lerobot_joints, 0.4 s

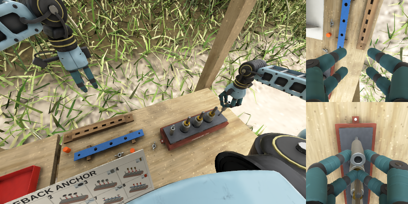R joints 68 102 -81 101 -88 78 -1, 335 -546 193, -3 0 -100, -100 0 3, 15, tips 19 -14 131, 19 17 132, -19 5 128, -19 -5 128. L joints 111 22 -93 77 -72 99 68, 510 79 399, 0 0 -100, 98 21 0, 32, tips 19 24 131, 19 -24 131, -19 -24 131, -19 24 131. Torso joints 780. Base. Camera 125 -30 675, 59 -23 -77, -36 -93 0
{"right_j1.pos": 68.4, "right_j2.pos": 102.1, "right_j3.pos": -81.4, "right_j4.pos": 100.8, "right_j5.pos": -88.0, "right_j6.pos": 78.4, "right_j7.pos": -1.0, "right_grip.pos": 13, "right_thumb_x.pos": 19.0, "right_thumb_y.pos": -14.1, "right_thumb_z.pos": 130.6, "right_index_x.pos": 18.6, "right_index_y.pos": 17.0, "right_index_z.pos": 131.5, "right_middle_x.pos": -18.6, "right_middle_y.pos": 5.4, "right_middle_z.pos": 127.7, "right_ring_x.pos": -18.6, "right_ring_y.pos": -5.1, "right_ring_z.pos": 127.7, "left_j1.pos": 111.1, "left_j2.pos": 22.0, "left_j3.pos": -92.8, "left_j4.pos": 76.8, "left_j5.pos": -72.2, "left_j6.pos": 99.3, "left_j7.pos": 67.9, "left_grip.pos": 28, "left_thumb_x.pos": 19.0, "left_thumb_y.pos": 23.9, "left_thumb_z.pos": 130.6, "left_index_x.pos": 18.6, "left_index_y.pos": -24.2, "left_index_z.pos": 131.0, "left_middle_x.pos": -18.6, "left_middle_y.pos": -23.8, "left_middle_z.pos": 130.9, "left_ring_x.pos": -18.6, "left_ring_y.pos": 24.1, "left_ring_z.pos": 130.8, "t1.pos": 780.0, "forward.pos": 0.0, "left.pos": 0.0, "turn_left.pos": 0.0}

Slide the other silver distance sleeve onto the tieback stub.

{"right_j1.pos": 63.5, "right_j2.pos": 98.6, "right_j3.pos": -86.6, "right_j4.pos": 98.0, "right_j5.pos": -89.4, "right_j6.pos": 68.4, "right_j7.pos": -0.4, "right_grip.pos": 0, "right_thumb_x.pos": 19.0, "right_thumb_y.pos": 3.8, "right_thumb_z.pos": 122.6, "right_index_x.pos": 18.6, "right_index_y.pos": -13.9, "right_index_z.pos": 115.5, "right_middle_x.pos": -18.6, "right_middle_y.pos": -11.7, "right_middle_z.pos": 117.7, "right_ring_x.pos": -18.6, "right_ring_y.pos": 12.0, "right_ring_z.pos": 117.7, "left_j1.pos": 111.1, "left_j2.pos": 22.2, "left_j3.pos": -92.8, "left_j4.pos": 77.0, "left_j5.pos": -72.1, "left_j6.pos": 99.3, "left_j7.pos": 67.9, "left_grip.pos": 29, "left_thumb_x.pos": 19.0, "left_thumb_y.pos": 24.4, "left_thumb_z.pos": 130.6, "left_index_x.pos": 18.6, "left_index_y.pos": -24.3, "left_index_z.pos": 130.9, "left_middle_x.pos": -18.6, "left_middle_y.pos": -23.2, "left_middle_z.pos": 130.9, "left_ring_x.pos": -18.6, "left_ring_y.pos": 23.7, "left_ring_z.pos": 130.9, "t1.pos": 780.1, "forward.pos": -0.1, "left.pos": 0.0, "turn_left.pos": 0.0}
